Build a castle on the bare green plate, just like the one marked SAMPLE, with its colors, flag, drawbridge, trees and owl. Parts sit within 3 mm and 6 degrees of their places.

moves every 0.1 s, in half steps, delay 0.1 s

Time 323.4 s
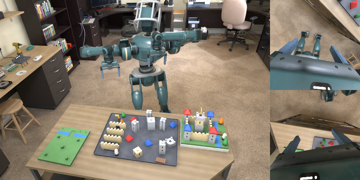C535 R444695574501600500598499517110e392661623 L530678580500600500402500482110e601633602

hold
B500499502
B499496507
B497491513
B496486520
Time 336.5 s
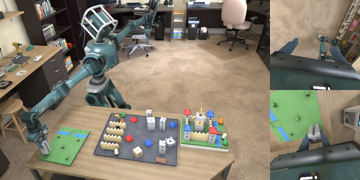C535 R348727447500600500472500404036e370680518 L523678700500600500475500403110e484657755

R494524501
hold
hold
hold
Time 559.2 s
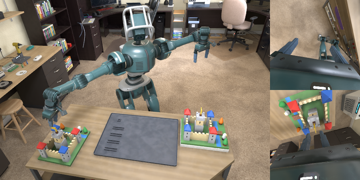C535 R368697460473596508471500404036e400670524 L614678592500600500416500447110e623656659

R514466503e502482500
R513466505e497472506
R513464507e494464509
R513466507e494464511
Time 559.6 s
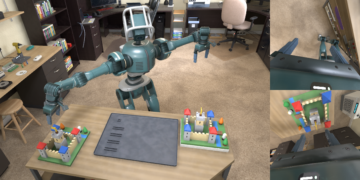C535 R372690461472596508472499404071e400666524 L614678592500600500416500447110e623656659

R513468507500502502500e494462511
R515468507e496464509
R515468507e498466510
R513480507e497476507
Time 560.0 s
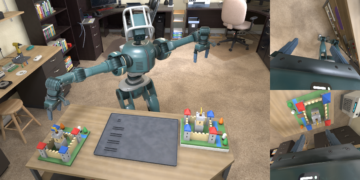C535 R375683462472596508471499404071e399658526 L614678592500600500415500447110e623656659

R511494506e495490507
hold
hold
hold
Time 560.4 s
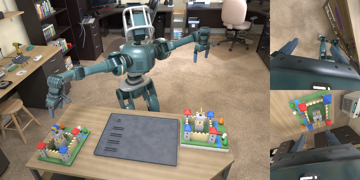C535 R377682462472596508471499404071e398656528 L614678592500600500416500447110e623656659

hold
hold
hold
hold
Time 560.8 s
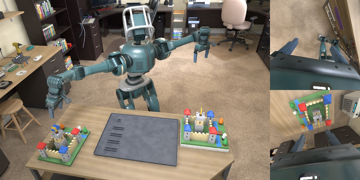C535 R377682462472596508471500404071e398656528 L614678592500600500416500447110e623656659

hold
hold
hold
hold
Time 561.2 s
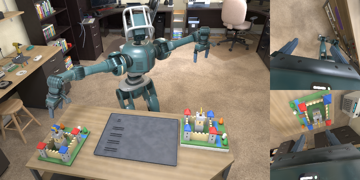C535 R377682462472596508471499404071e398656528 L614678592500600500416500447110e623656659

done
